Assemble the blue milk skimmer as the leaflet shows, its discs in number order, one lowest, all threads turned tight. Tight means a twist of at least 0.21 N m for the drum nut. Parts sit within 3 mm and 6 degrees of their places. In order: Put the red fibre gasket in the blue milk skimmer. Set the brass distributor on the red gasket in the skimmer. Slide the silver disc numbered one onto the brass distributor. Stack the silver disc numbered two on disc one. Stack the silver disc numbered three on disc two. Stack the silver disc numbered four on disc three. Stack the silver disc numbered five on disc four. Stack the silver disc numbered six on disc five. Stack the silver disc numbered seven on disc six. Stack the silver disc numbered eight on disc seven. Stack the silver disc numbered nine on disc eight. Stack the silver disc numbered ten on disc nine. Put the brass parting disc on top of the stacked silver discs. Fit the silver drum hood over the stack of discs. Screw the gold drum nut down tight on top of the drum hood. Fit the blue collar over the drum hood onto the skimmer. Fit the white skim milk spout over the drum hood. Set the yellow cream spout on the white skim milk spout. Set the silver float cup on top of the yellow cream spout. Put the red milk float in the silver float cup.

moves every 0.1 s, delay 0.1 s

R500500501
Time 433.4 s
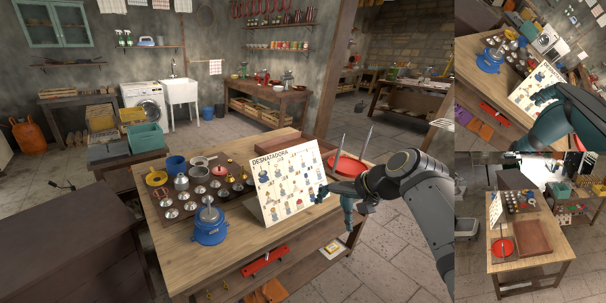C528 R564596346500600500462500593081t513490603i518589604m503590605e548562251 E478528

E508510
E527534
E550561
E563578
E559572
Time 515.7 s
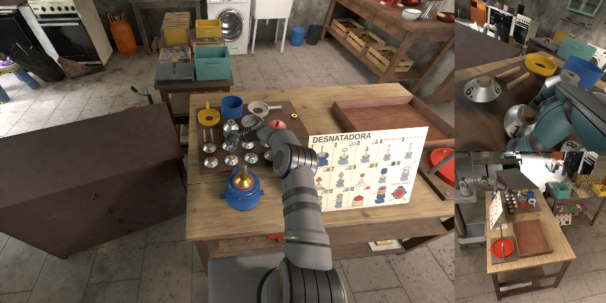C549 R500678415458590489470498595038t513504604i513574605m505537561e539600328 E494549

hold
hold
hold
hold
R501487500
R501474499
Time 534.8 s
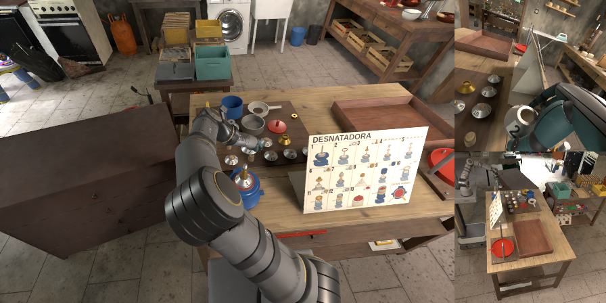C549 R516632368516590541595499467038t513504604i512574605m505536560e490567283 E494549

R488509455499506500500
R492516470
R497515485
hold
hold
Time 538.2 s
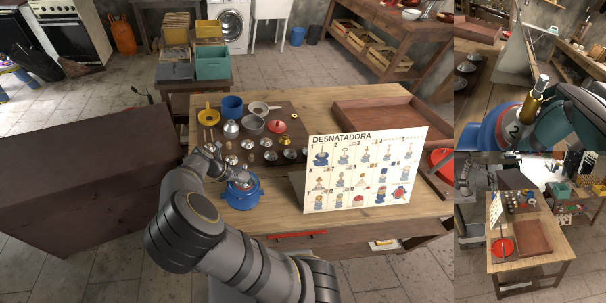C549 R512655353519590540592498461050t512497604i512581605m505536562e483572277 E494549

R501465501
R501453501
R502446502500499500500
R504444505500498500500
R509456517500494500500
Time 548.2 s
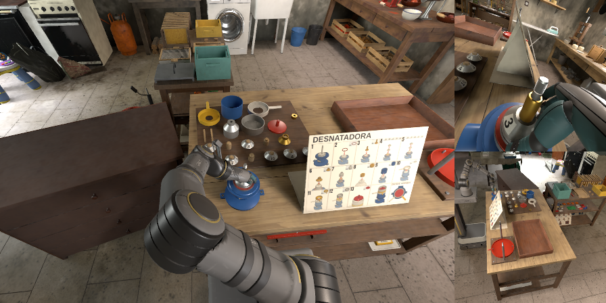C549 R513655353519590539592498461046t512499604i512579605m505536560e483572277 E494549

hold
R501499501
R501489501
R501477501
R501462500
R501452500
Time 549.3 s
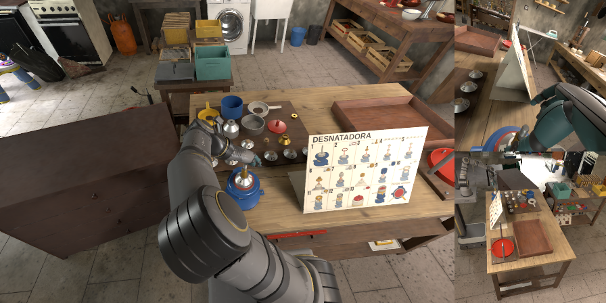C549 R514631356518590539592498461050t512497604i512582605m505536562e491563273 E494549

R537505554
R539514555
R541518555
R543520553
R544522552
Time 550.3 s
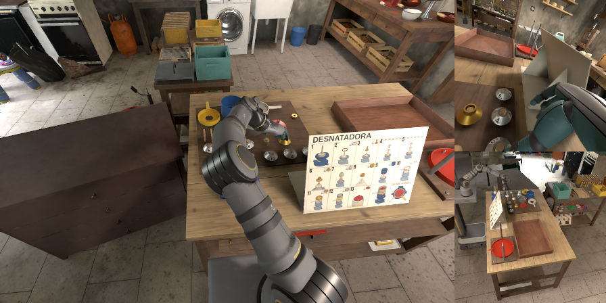C549 R548644396519590538592497461050t512497604i512582605m505536562e499581310 E494549

R552543517
R546548511
R539550507
R526547504
R515540502
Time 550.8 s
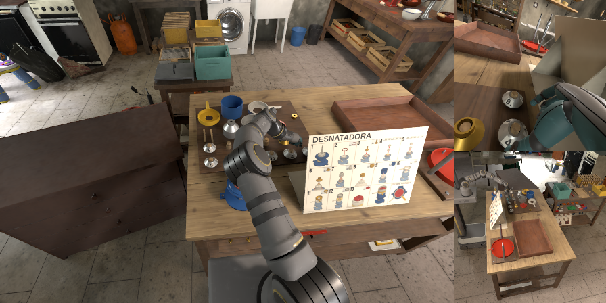C549 R566662402519590538592497461050t512497604i512582605m505536562e509593321 E494549

R507526501
hold
R501505500501500500500
R501501499
hold
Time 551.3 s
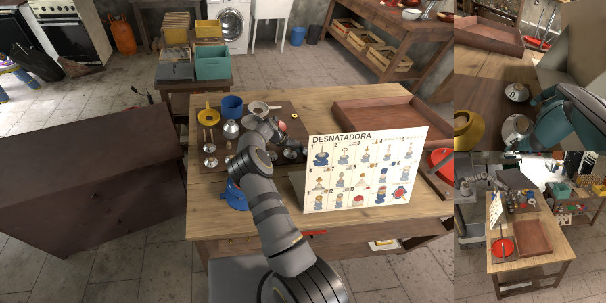C549 R569671402519590539592498461050t512497604i512582605m505536562e511600324 E494549

hold
hold
R501508500
R501516500
R501521500
R501519500
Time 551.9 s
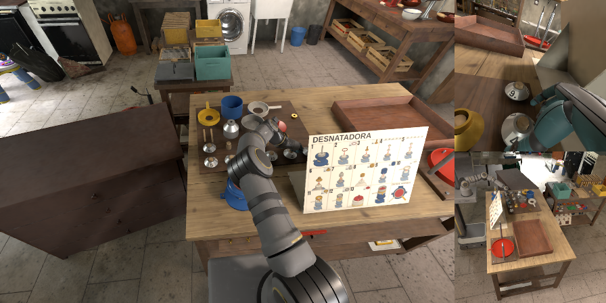C549 R569673402519590539592498461050t512497604i512582605m505536562e511601324 E494549

R500513500
hold
hold
hold
hold
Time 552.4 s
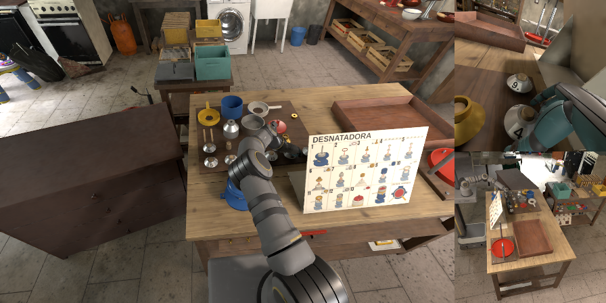C549 R569678402519590539592498461050t512497604i512582605m505536562e512604325 E494549

Rt500506500i500494500
hold
Ri500495500
Rt500505500i500495500
Rt500502500i500497500m500500499
Rt500502500m500500501
Ri500498500m499500500
Rm500500499
R501498500t501502500i501497500
R501495500m500500498
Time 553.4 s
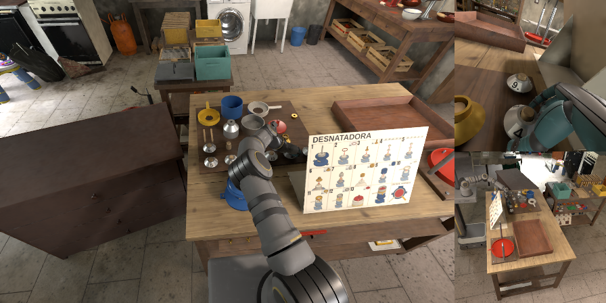C549 R569678402519590539592498461039t512504604i512574605m505536562e512604325 E494549

R501494500t500503500
Rm500500499
hold
hold
hold
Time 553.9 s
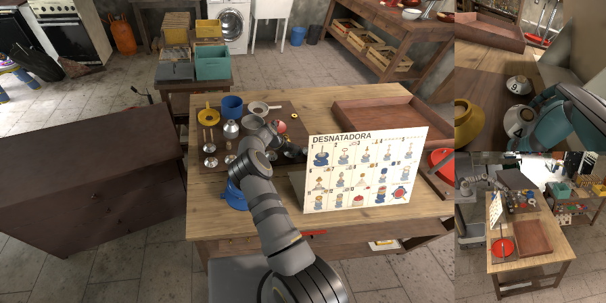C549 R569676402519590539592498461038t513504604i513573605m505536560e512603324 E494549

R500486500t500502500
R500472500
R496456501
R490448501
R478443501t501502500
R466442500
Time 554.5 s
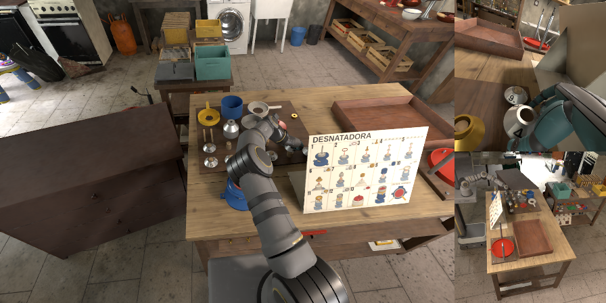C549 R568665402519590540592498461038t512504604i513573605m505536560e510596323 E494549

R457444493m500500501
R452449485i499498500
R452455472
R453462461
R456469451t500501500
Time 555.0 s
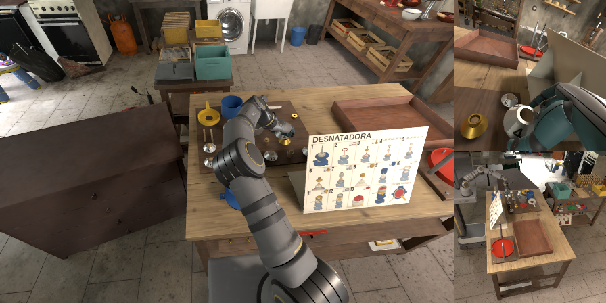C549 R551643399519590540592498461038t513504604i512573605m505536561e502583313 E494549

R459475445
R460480441
R461483439
R459487440i501499500
R457491441t499502500e498476447
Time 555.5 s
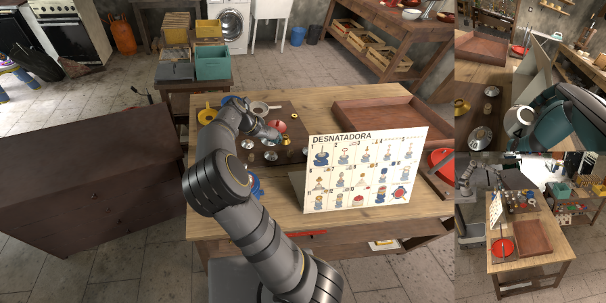C549 R534633378518590540592498462039t513504604i512573605m505536561e493569292 E494549

R454497446
R454503451
R463512464
R474518476
R487516488t501501501
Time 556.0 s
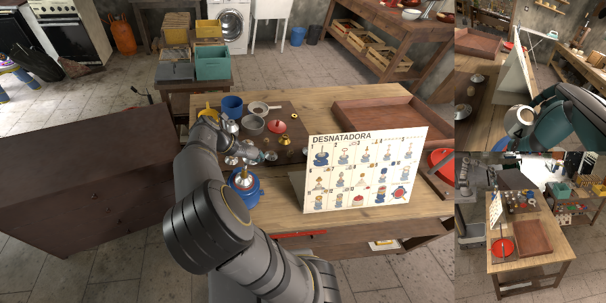C549 R516631356519590540592498461038t512504604i513573605m505536561e492562274 E494549

hold
hold
Rt500503500i500498500
hold
Ri500497501m500500499
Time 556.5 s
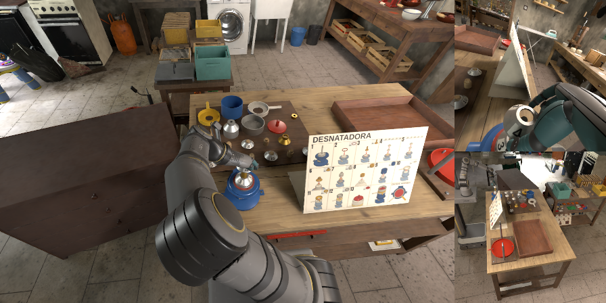C549 R512636353519590540592498461038t513504605i513573605m505536561e490563272 E494549

R501505500500500501500
R501513500
R501522500500500502500i500497500
R501529500
R501532500
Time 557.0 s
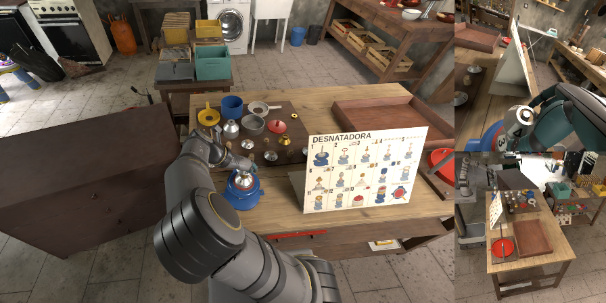C549 R512640353518590540592499461038t513504604i513573606m505536560e489564273 E494549

R501533500
R501530500
R501525500
R501517500
hold
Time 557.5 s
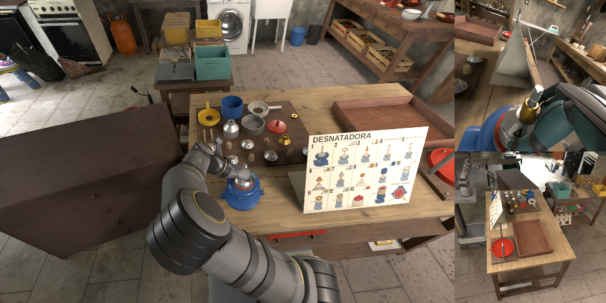C549 R512652353518590540592499461038t513504604i513573605m505536560e485570276 E494549

hold
R501501500
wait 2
Rt500501500i500499500
Rt499500500i500501500
Rt500499500
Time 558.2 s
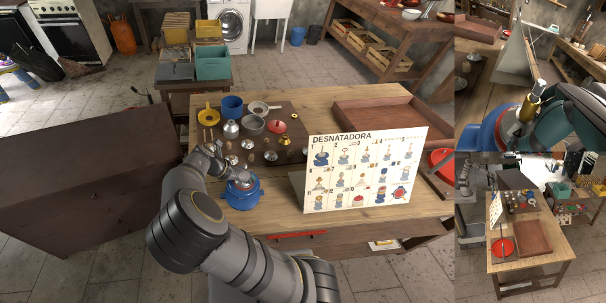C549 R512654353517590540592499461038t513504604i513573605m505536560e484571276 E494549

Rt500498500i500502500
Rt500497500i500502500
Rt500497500i500503500
Rt500495500i500507500m500500501
Rm500500502
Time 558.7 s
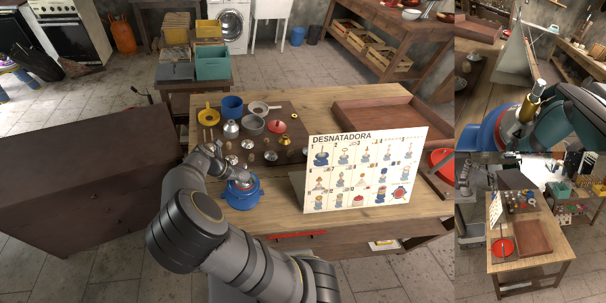C549 R512654353517590540592499461043t512501604i513576605m505536560e484571276 E494549

hold
hold
R501493501
R501482501
R501468501
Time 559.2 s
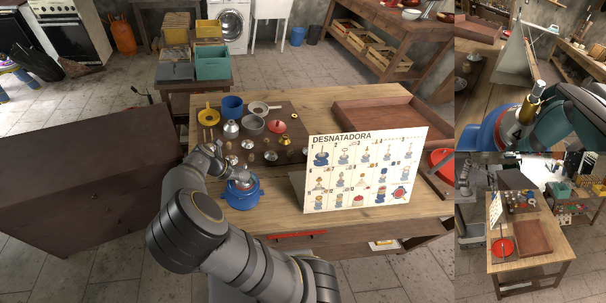C549 R512653353517590540592499461050t513497604i513582605m505536562e484571276 E494549

R501456500
R500449502
R498446504500499499500
R491455513500495499500
R479469526500489499500
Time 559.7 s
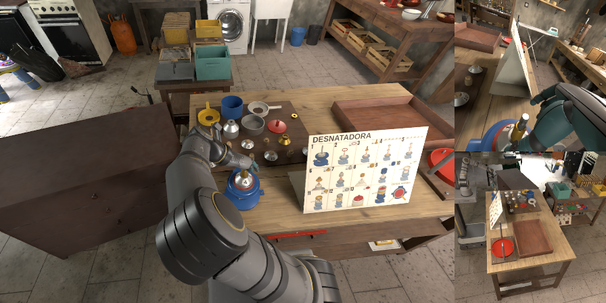C549 R512635354517590540592500462050t513497604i513582605m505536562e490563272 E494549

R469488538500485499500
R462506545500482500500
R461520547500481500500
R462530546500481500500
R465538543500482500500
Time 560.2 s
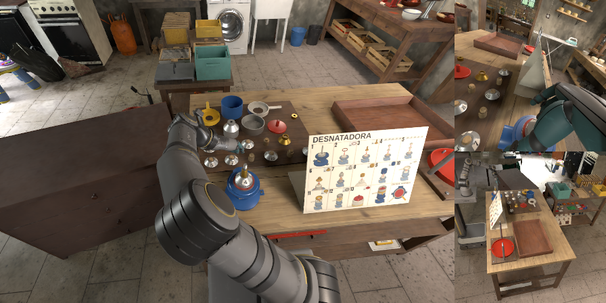C549 R499633369509590542598498482050t513497604i513582605m505536562e488567278 E494549

R467545540501484500500
R470550536501485501500
R472553534501486501500
R475554530500487501500
R480556525500489500500
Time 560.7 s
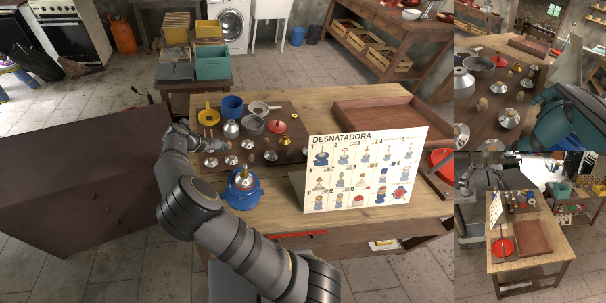C549 R485651384501590543600498503050t513497604i513582605m505536562e482582290 E494549

R485552518500492501500
R491545511
R497532505
R500519502
R501508500500499500500
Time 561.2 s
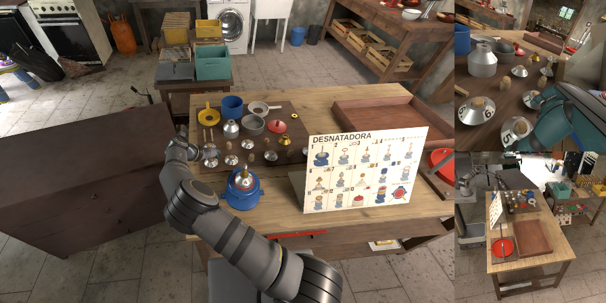C549 R480669390497590543599498512050t513497604i513582605m505536562e480596297 E494549

hold
hold
hold
R501508501
R501516501
R501520501
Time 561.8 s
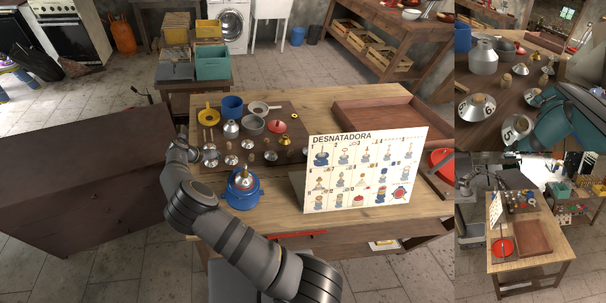C549 R480671390496590543599498513050t513497604i513582605m505536562e480597297 E494549

R501519500
R501512500
hold
hold
hold
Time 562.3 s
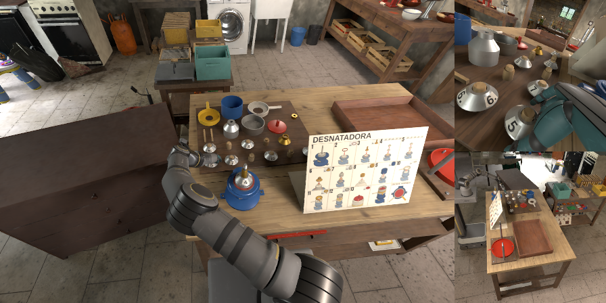C549 R480678390497590543599498513050t513497604i513582605m505536562e480601299 E494549

Rt500503500i500498500
Rt500505500i500495500
Rt500505500
Rt500505500i500496500
Rt500505500i500496500
Rt500501500i500499500
Rt500501500i500499500m500500499
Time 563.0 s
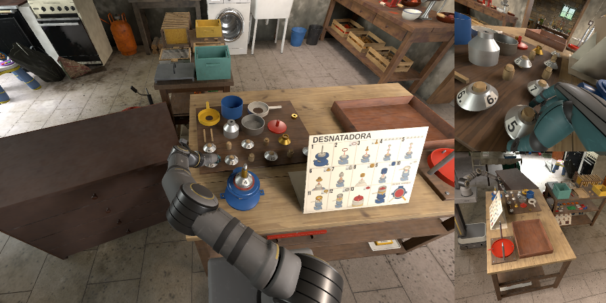C549 R480678390496590543599498513039t513504604i513575605m505537561e480601299 E494549

Rt500501500i500499500
R501499500
R501497500m500500499
R501494500i500498500
Rt500502500
R501496500
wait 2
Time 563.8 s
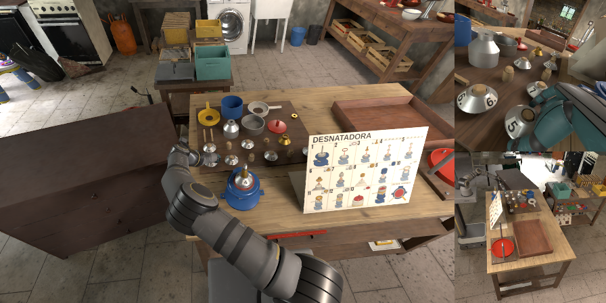C549 R480676390496590543599498513039t512505604i513575605m505537560e480600298 E494549

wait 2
R501487501
R501474500
R503458497501501500500
R507449493501503500500
R514444484500506500500
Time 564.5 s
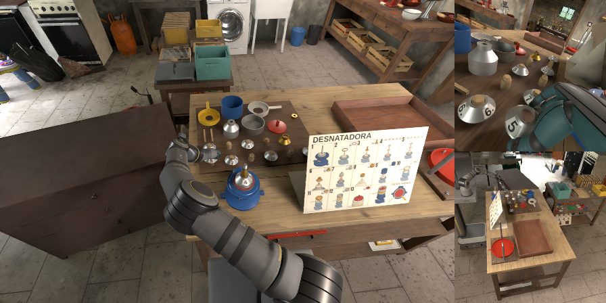C549 R480668390497590544599498512039t512505604i513575605m505537560e480596297 E494549

R522443476500510500500
R528444469500513500500
R531446465500515500500
R532448463499516500500
R534451462499516500500
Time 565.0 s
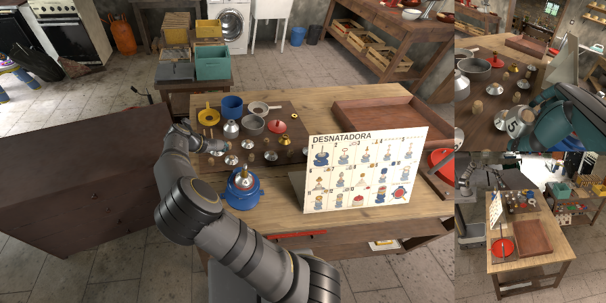C549 R488648381502590544600498500039t512505604i513575605m505537560e482579288 E494549

R537457458499518500500
R540466455500519500500
R542480452500520499500
R542495454500520499500
R534509463499516499500
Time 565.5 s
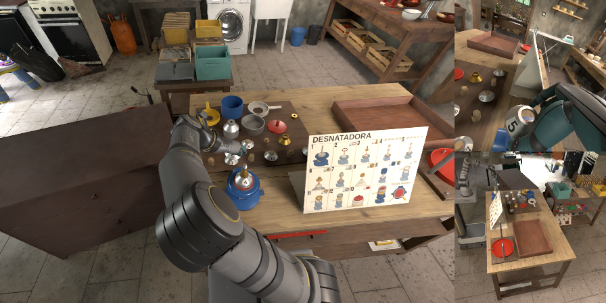C549 R505631362513590542596499473039t512505604i513575605m505537560e489565276 E494549

R523517476499511499500
R512515487499506500500
hold
hold
hold
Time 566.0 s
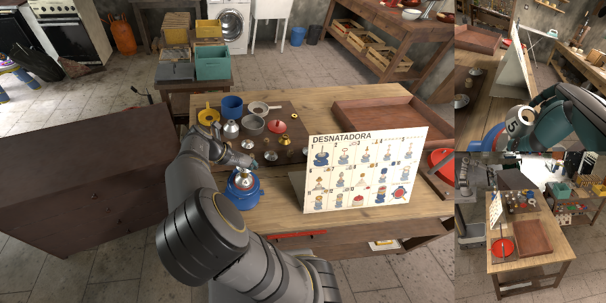C549 R512636353518590540592498462039t512505604i513575605m505537560e490563272 E494549

hold
R501508501
R502517501499500500500
R502526501
R501530501
R501531501
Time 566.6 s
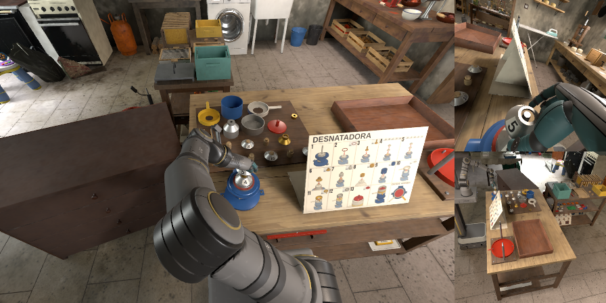C549 R512640353518590539592498461039t512505604i513575605m505537560e489565273 E494549

R501530501
R501526500
R501520500
R501512500
hold
